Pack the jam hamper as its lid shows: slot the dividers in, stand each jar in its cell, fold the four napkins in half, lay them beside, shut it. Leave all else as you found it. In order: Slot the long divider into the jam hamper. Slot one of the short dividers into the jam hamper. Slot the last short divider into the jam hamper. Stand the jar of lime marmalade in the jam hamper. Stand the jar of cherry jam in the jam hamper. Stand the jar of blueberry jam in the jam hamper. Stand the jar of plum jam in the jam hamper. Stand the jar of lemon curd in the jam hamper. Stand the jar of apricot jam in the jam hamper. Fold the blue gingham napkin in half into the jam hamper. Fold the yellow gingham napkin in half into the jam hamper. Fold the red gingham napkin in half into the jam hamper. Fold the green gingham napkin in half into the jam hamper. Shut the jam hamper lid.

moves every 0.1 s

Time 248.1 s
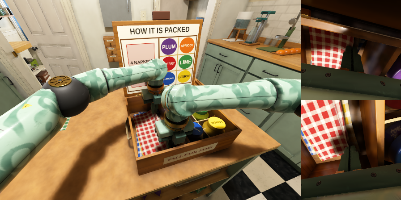C538 R518598307500600500596500528005e590535298 L506598353500600500596500527003e453537303 E500538

hold
hold
R500499499
hold
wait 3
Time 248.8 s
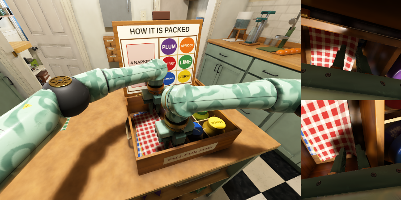C538 R518598307500600501596500528024e590535298 L506598353500600500596500527024e453537303 E500538

R500491499e499498500 L500490499
R500481499 L500481499
R498470498 L498471498
R496465495500500500509 L495465496500500500508
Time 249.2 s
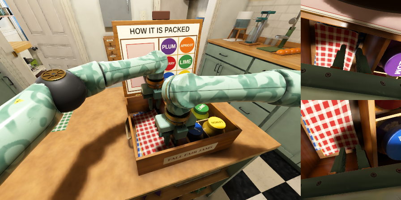C538 R518589307500600501596500528029e590531298 L506590352500600500596500527027e452533303 E500538

R491465490 L489464493
R485468484499500499508 L484468490500500500509
R481472480 L478472487
R480475479500500500504 L476475486499500500504
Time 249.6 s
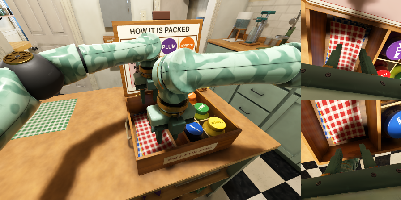C538 R512576300501600500596499528045e585519297 L498577348500600501596500527045e443525303 E500538

R483481482 L480480488
R488487487 L486486491
R495493494 L493493495
hold
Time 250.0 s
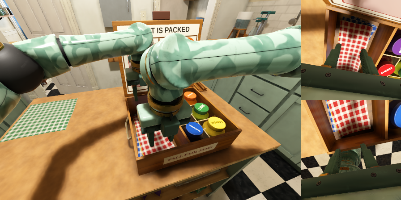C538 R507571296500600501596500528045e580513297 L493572345500600500596500527045e435520302 E500538

L500500499
R500500499
hold
hold
hold
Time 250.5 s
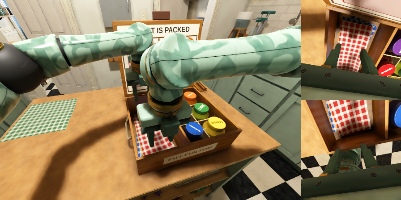C538 R507571296500600501596500528045e580513297 L493572345500600500596500527045e435520302 E500538

R499500499
hold
hold
hold
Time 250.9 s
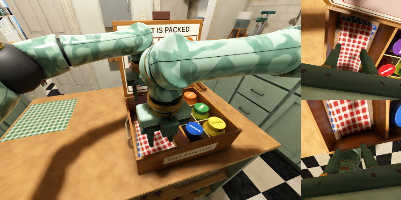C538 R507572296500600501596500528045e580513297 L493572345500600500596500527045e435520302 E500538

L489499496
L476499492500500500495
L462499489
L454499486500500500496
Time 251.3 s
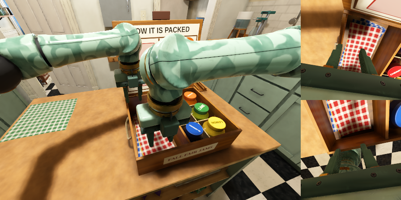C538 R507572296500600500596500528045e580513297 L482572342500600500596500527036e425519300 E500538

L451499485
L450499485500500501497
L449500485
L449500485499500500497
